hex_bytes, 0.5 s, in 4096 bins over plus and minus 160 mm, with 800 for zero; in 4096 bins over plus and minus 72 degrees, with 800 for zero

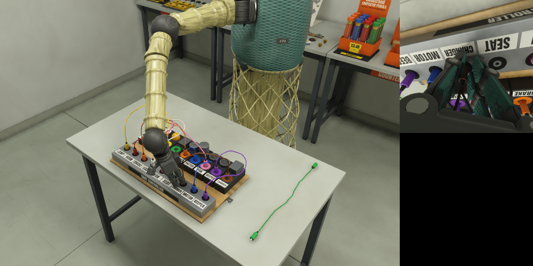R -97 953 956, 29 95 11, -33 -1 94, 14. Base. Camera 1034, -1 60 80, 100 1 0

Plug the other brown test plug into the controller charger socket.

800800800800800800FFF800800800
